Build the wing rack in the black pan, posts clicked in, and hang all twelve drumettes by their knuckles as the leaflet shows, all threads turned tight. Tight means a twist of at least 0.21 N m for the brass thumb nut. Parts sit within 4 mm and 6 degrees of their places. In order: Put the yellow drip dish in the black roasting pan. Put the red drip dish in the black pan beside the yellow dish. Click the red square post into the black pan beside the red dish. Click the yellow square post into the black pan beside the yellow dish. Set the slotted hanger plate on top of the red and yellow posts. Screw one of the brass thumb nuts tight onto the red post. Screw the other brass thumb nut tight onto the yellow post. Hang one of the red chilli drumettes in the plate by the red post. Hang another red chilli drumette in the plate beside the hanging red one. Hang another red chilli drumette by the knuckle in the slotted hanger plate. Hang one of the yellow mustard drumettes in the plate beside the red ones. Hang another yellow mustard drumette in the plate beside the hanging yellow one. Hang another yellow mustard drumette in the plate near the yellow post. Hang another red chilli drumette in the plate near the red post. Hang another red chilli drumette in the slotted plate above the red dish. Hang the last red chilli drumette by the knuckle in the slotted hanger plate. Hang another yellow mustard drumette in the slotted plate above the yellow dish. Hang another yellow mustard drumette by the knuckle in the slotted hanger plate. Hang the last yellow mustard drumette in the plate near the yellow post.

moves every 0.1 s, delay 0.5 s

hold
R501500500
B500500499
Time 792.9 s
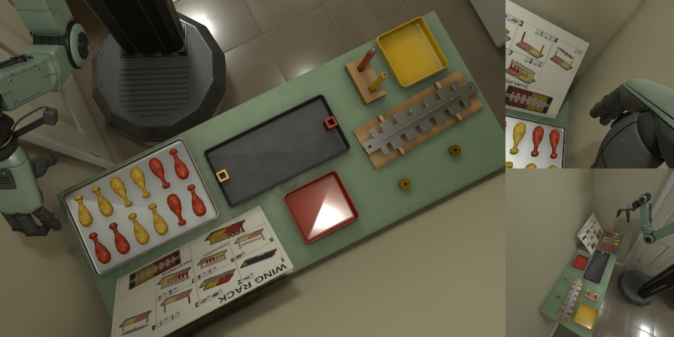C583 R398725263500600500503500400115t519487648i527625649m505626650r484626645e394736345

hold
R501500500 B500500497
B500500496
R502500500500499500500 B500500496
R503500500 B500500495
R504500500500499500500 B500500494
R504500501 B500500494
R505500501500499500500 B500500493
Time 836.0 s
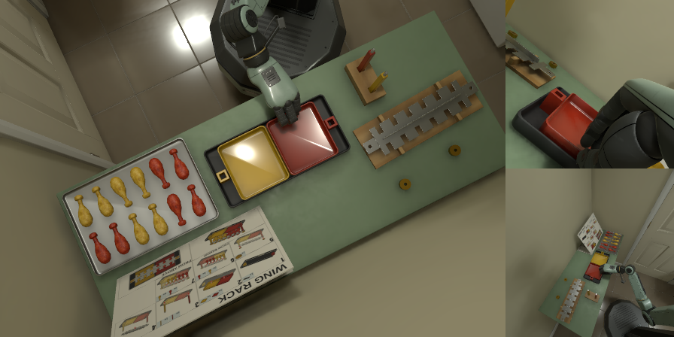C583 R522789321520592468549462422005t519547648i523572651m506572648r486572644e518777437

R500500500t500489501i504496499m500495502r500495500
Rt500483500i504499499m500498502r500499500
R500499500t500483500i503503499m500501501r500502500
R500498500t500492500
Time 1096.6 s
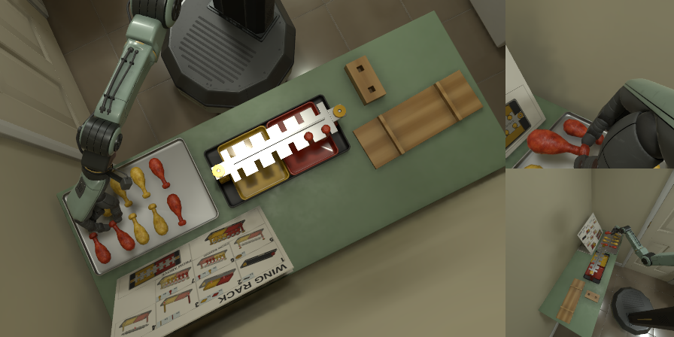C583 R412777249522589459421492439005t520539648i522572650m508554576r487552567e444745374

R549475507491471515500
R551481505491471515500
R554485503491471515500
R556491502491471515500
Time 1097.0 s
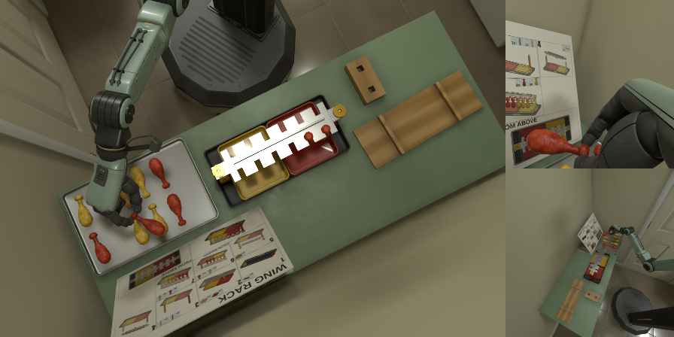C583 R430761254519588456456468416005t520539648i522572650m508554576r487552567e448751383

R559498500491471515500
R560504499491471515500t504517495
R559508500490471515500
R556509503490472515500
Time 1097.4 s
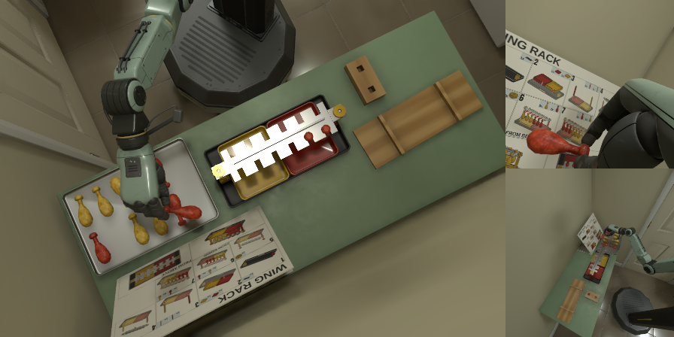C583 R452751256517586452504451413005t520539648i522572650m508554576r487552567e451752387

R553508508490472515500
R549507513489472515500
R545507517489472516500
R542506520489472516500
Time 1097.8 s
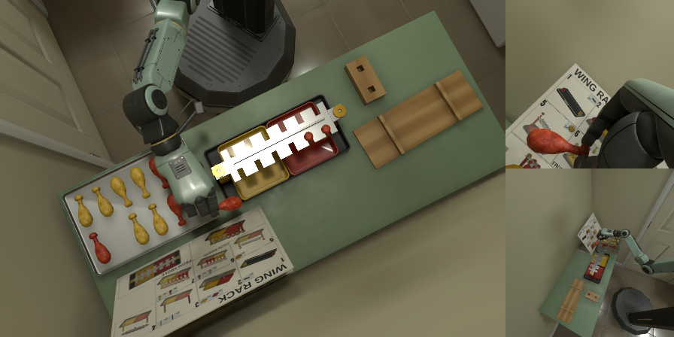C583 R478751257517583448551447432005t521539648i522572650m508554576r487552567e454751384

R539505522489473516500
R537504525488473516500
R535503528488473516500
R530503528489475515500
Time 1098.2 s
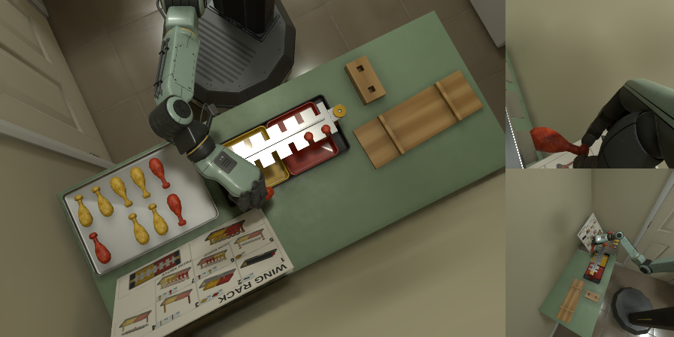C583 R500754261520579442584456469005t521539648i522572650m508554576r487552567e459750380

R524503526491478514500
R515503524493484510500
R504503525496490506500
R495502524499495503500
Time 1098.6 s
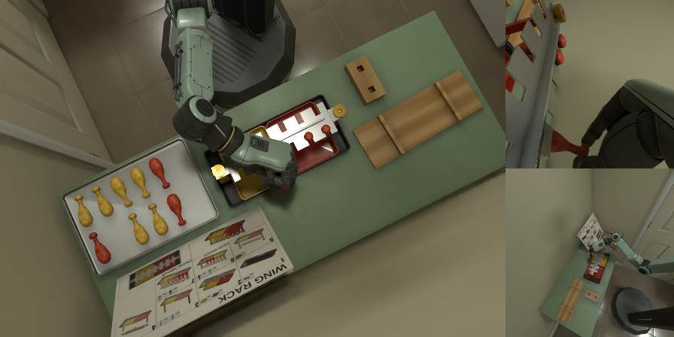C583 R517756271526573437596477513005t521539648i522572650m508554576r487552567e463749379

R492501522
R491501519
R492500516
R494500511
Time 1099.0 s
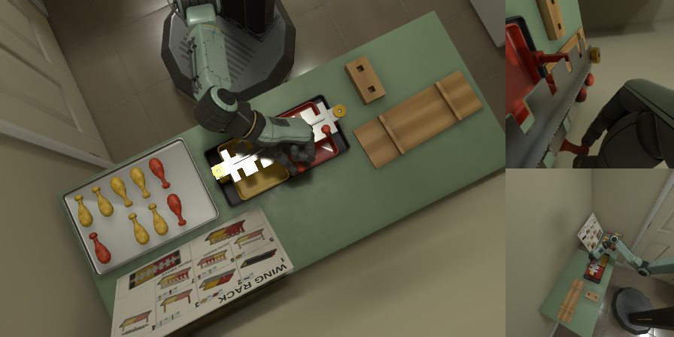C583 R526757282531569435591499542005t521539648i522572650m508554576r487552567e467749379

hold
hold
hold
R499500501t501509498i500491497
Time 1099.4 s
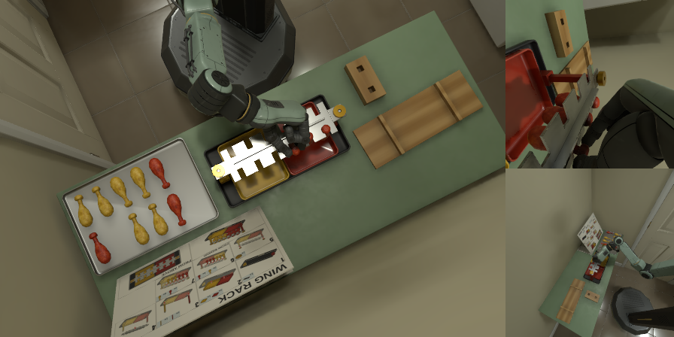C583 R523757292532569435590500544005t521539648i522572650m508554576r487552567e465752386

R499501503t499500500i500499500
Rt500499500i500501500
hold
Ri500501500
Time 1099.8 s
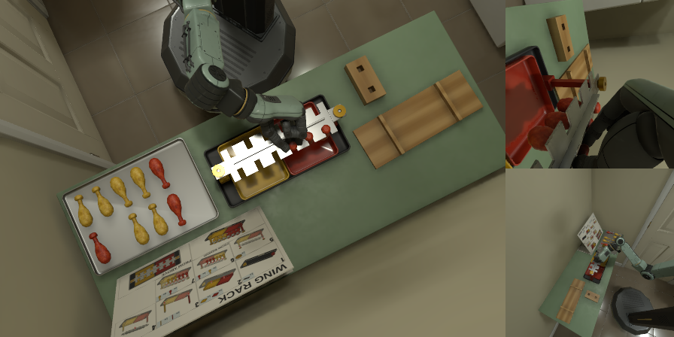C583 R522757294532570436590500544005t521539648i522572650m508554576r487552567e465753389

R499498500t500500499
R498489503t500496500i500505500m500500501r500500501
R497480505t499495500i499506499m500501504r500498505
R493475505501502498500t499497500m500499508r500499506
